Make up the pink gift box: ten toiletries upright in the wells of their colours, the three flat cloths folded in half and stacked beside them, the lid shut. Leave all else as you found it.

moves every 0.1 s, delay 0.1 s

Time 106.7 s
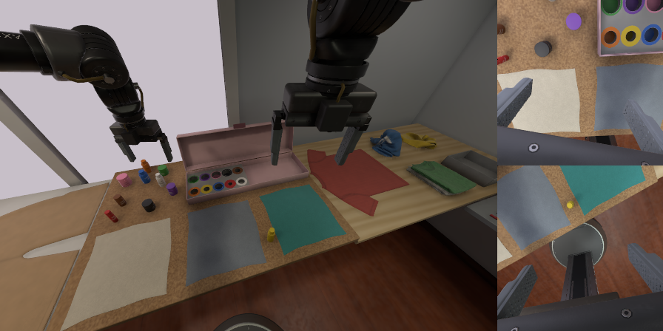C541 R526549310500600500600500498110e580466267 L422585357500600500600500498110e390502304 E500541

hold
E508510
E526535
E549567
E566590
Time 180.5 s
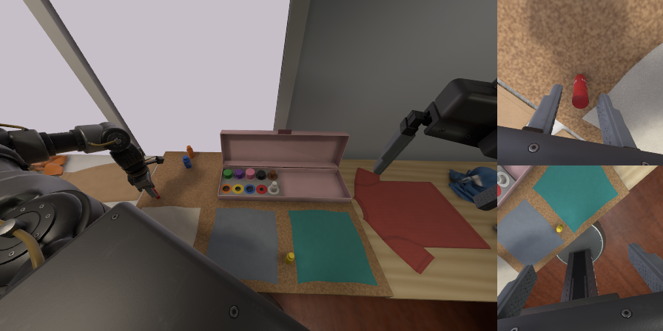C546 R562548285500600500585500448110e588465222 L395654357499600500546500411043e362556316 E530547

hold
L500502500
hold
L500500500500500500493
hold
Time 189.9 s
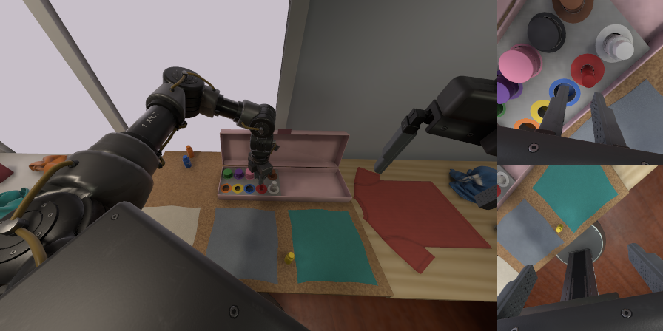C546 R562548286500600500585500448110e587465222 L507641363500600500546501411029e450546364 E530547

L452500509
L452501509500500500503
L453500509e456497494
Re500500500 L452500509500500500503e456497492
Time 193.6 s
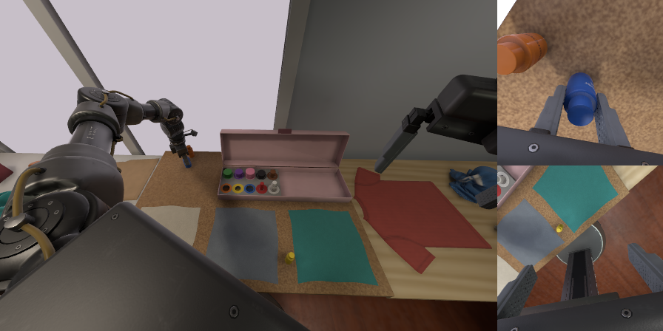C546 R562547285500600500585500448110e587465222 L419656406500600500546500411034e403556355 E530547

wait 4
L500493500
L500485500
L500475500
L502468498
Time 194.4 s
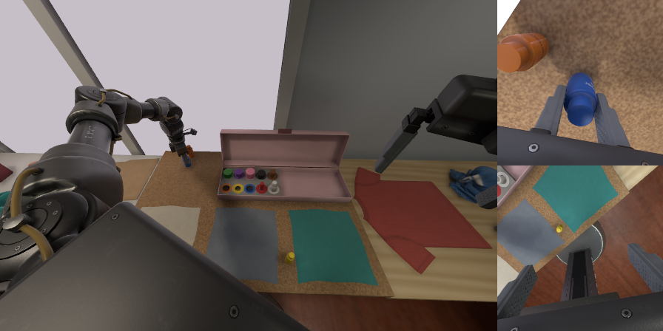C546 R562547285500600500585500448110e587465222 L419652406501600500546500411034e402553354 E530547

L508464494
L516465488
L527478481
L536491475
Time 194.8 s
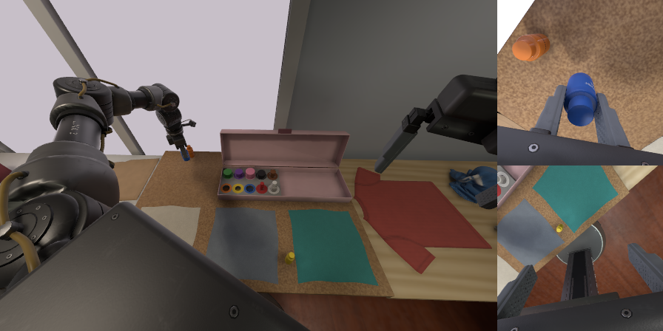C546 R562547285500600500585500448110e587465222 L423639403501600501546500411034e397547352 E530547

L542499471
L543500471
L542500471e509498505
L542500471e513496507
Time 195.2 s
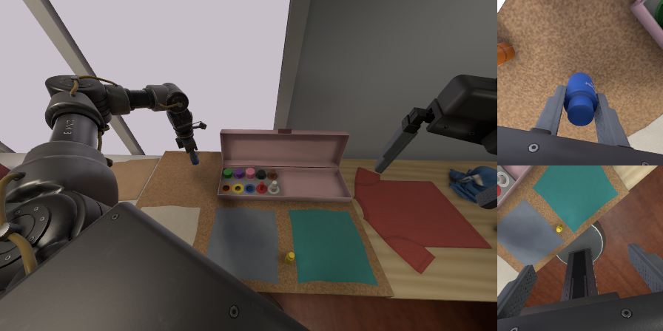C546 R562547285500600500585500448110e587464222 L439638391500600501546500411034e399547352 E530547

L542500471
L543500471
L543499473
L543500475
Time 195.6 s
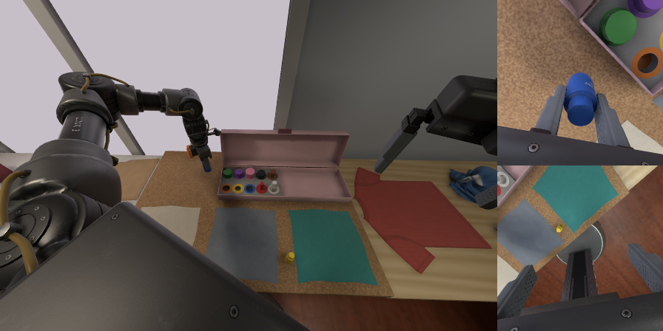C546 R562548285500600500585500448110e587465222 L456638379500600500546500411034e407546356 E530547

L545500477
L546500480e537498513
L548499483e541496513
L548499485
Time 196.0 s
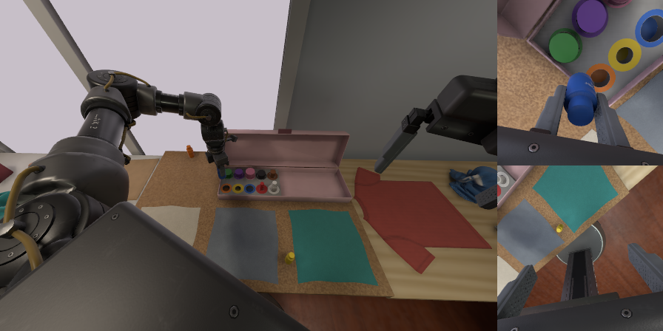C546 R562548285500600500585500448110e587464222 L475638370500600500546500411034e422546361 E530547

L549499486
L547501488e546496507
L541504490e543492504
L534510492
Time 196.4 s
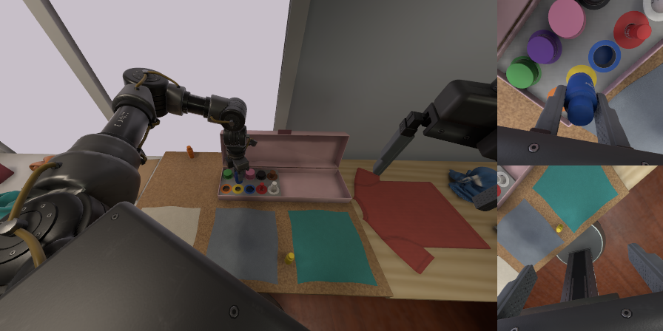C546 R562549285500600500585500448110e588465222 L494639364500600500546500411034e440546364 E530547

L520516495
L509520498
L501519500
L499514500
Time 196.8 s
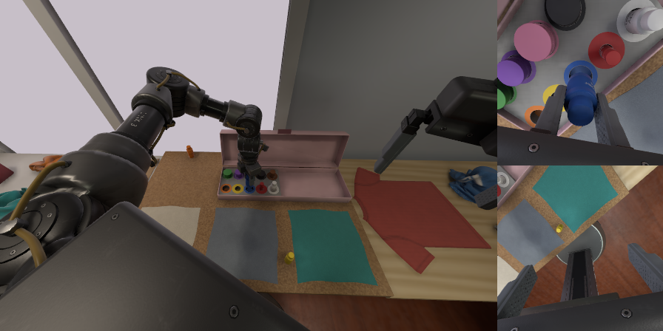C546 R562548286500600500585500448110e587465222 L501646362500600500546500411034e447549364 E530547

L499507500
hold
hold
hold
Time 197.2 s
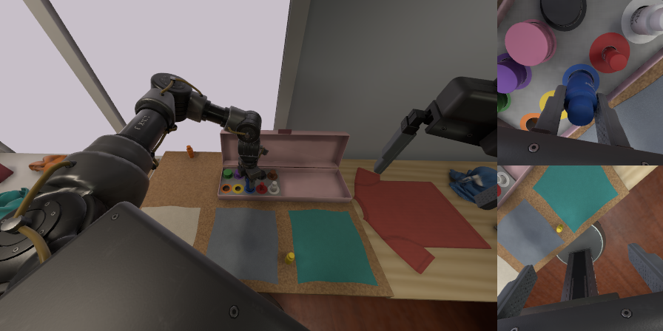C546 R562548285500600500585500448110e587465222 L501648362500600500546500411034e447551364 E530547

hold
L500500500
L500501499
L501502499
L501504499
L500505500
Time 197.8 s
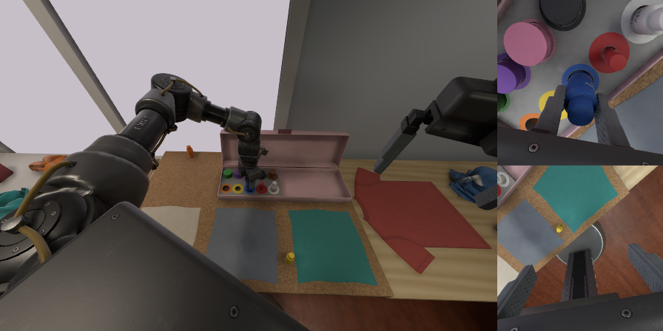C546 R562548285500600500585500448110e587465222 L501649362500600500546500411034e447552364 E530547

L499506500
L500506500
L500505500
L500504500
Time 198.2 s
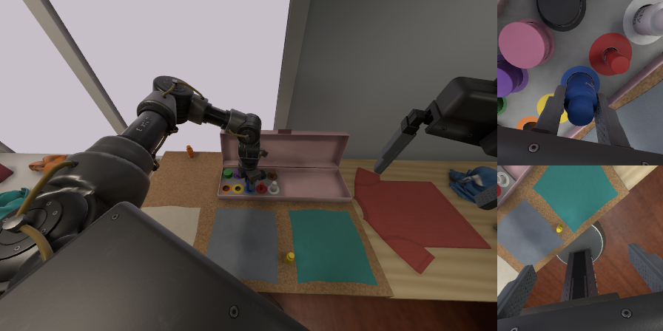C546 R562548285500600500585500448110e587465222 L501652362500600500546500411034e448553364 E530547

L500505500
L500505500
L500505499
L500505499
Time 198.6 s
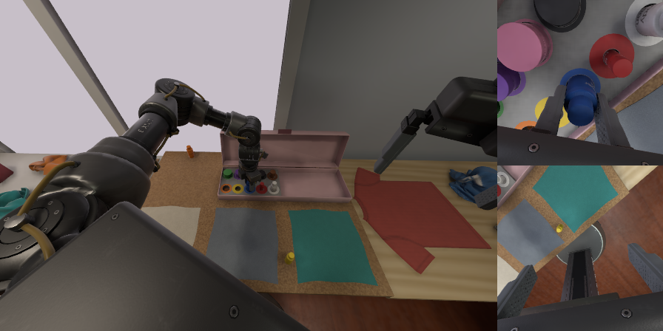C546 R562548285500600500585500448110e587465222 L501653362500600500546500411034e448555364 E530547

L500506500
L500505500
L500503500
L500500500
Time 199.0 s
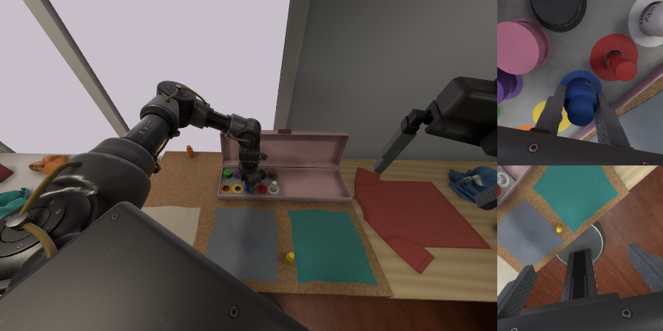C546 R562548285500600500585500448110e587465222 L501656362500600500546500411034e448556364 E530547

hold
hold
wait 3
L500500500500500500510
L500500500500500500508
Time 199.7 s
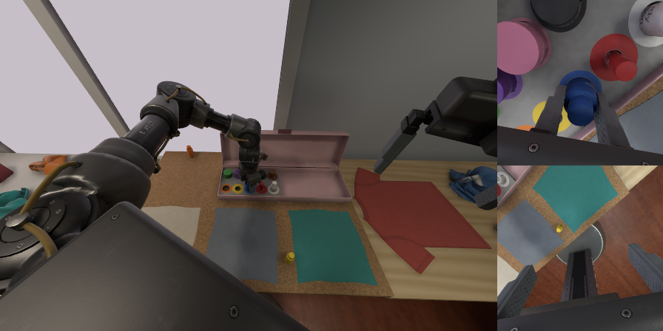C546 R562548285500600500585500448110e587465222 L501656362500600500546500411038e448556364 E530547

hold
hold
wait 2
L500493500
L500485500
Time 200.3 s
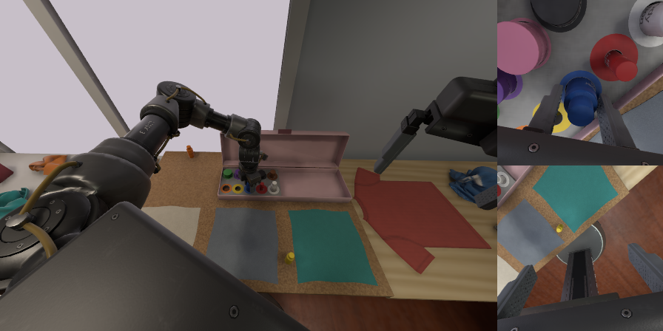C546 R562548285500600500585500448110e587465222 L501655362500600500546500411042e448556364 E530547

L500475500
L497470500
L487471503
L474478507500500501503
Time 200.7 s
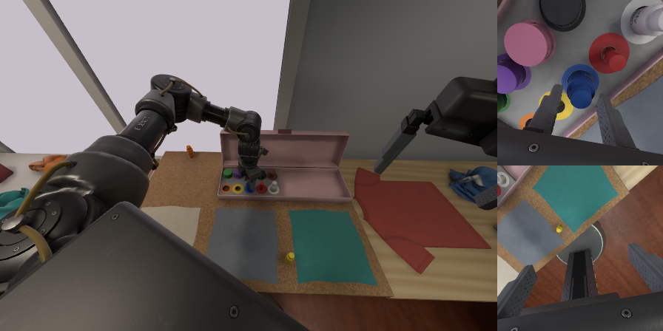C546 R562548285500600500585500448110e587465222 L500645363501600500546500411042e444549364 E530547

L462487510
L456495512e459494495
L452500513e455495493
L453500513
